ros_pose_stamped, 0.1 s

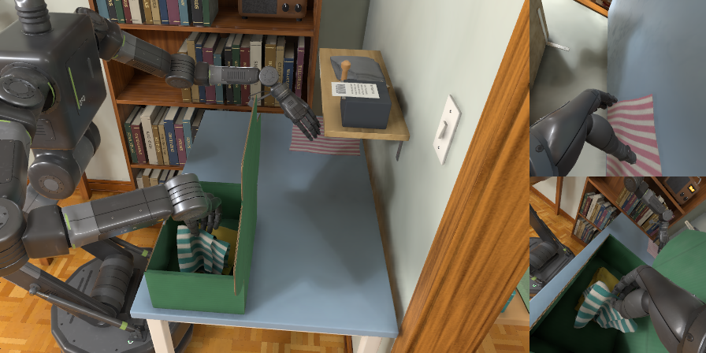R 380 -295 913, 0 0 -100, 8 100 0, 0, tips 17 43 123, 21 58 126, 4 56 125, -12 51 122, -27 53 109. L 674 302 818, 47 19 -86, -44 90 -4, 96, tips 15 12 123, 21 -106 124, 4 -106 126, -13 -107 122, -28 -103 103. Base. Camera 526 -984 1623, 1 78 -62, 100 0 1
right_pose: {position: {x: 0.3797, y: -0.2949, z: 0.9129}, orientation: {x: -0.040, y: -0.999, z: 0.002, w: 0.001}}
right_gripper: {position: 0.0000}
right_thumb: {thumb_x: 0.0166, thumb_y: 0.0427, thumb_z: 0.1229}
right_index: {index_x: 0.0212, index_y: 0.0578, index_z: 0.1255}
right_middle: {middle_x: 0.0039, middle_y: 0.0555, middle_z: 0.1246}
right_ring: {ring_x: -0.0124, ring_y: 0.0511, ring_z: 0.1217}
right_little: {little_x: -0.0275, little_y: 0.0529, little_z: 0.1091}
left_pose: {position: {x: 0.6737, y: 0.3020, z: 0.8180}, orientation: {x: -0.224, y: 0.939, z: 0.041, w: 0.258}}
left_gripper: {position: 0.0960}
left_thumb: {thumb_x: 0.0146, thumb_y: 0.0117, thumb_z: 0.1231}
left_index: {index_x: 0.0211, index_y: -0.1056, index_z: 0.1243}
left_middle: {middle_x: 0.0037, middle_y: -0.1059, middle_z: 0.1256}
left_ring: {ring_x: -0.0125, ring_y: -0.1070, ring_z: 0.1219}
left_little: {little_x: -0.0278, little_y: -0.1029, little_z: 0.1031}
base: {forward: 0.0000, left: 0.0000, turn_left: 0.000}

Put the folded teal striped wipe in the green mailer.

right_pose: {position: {x: 0.3799, y: -0.2879, z: 0.8992}, orientation: {x: -0.039, y: -0.999, z: 0.002, w: 0.001}}
right_thumb: {thumb_x: 0.0164, thumb_y: 0.0510, thumb_z: 0.1194}
right_index: {index_x: 0.0209, index_y: 0.0492, index_z: 0.1225}
right_middle: {middle_x: 0.0041, middle_y: 0.0537, middle_z: 0.1235}
right_ring: {ring_x: -0.0125, ring_y: 0.0510, ring_z: 0.1218}
right_little: {little_x: -0.0274, little_y: 0.0529, little_z: 0.1091}
left_pose: {position: {x: 0.6737, y: 0.3019, z: 0.8181}, orientation: {x: -0.224, y: 0.939, z: 0.041, w: 0.258}}
left_thumb: {thumb_x: 0.0146, thumb_y: 0.0120, thumb_z: 0.1236}
left_middle: {middle_x: 0.0038, middle_y: -0.1060, middle_z: 0.1256}
left_little: {little_x: -0.0281, little_y: -0.1046, little_z: 0.1023}
